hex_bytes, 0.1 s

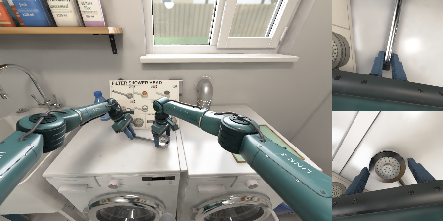R -18 474 447, 0 100 -1, -56 0 -83, 88. L -190 492 490, 43 89 -11, -24 0 -97, 18. Base. Camera 512, 0 55 84, 100 0 0

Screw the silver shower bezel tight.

8018008007FC7F55A032A800800800800800800FFF800800800
